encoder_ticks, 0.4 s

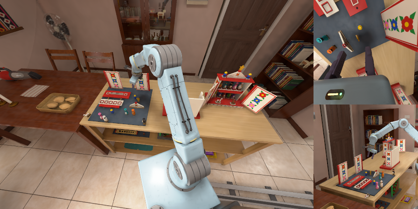R joints -3 39 7 83 -13 47 121, 694 94 216, 31 11 -95, 79 -58 19, 50. Torso joints 525. Base. Head -19 49. Camera 13 160 710, 62 -21 -76, -32 -95 0
2019,2486,2133,2988,1898,2584,3425,50,525,0,0,2048,1832,2606

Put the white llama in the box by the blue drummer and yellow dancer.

1954,2501,2126,2974,1935,2527,3504,50,525,0,0,2048,1833,2606
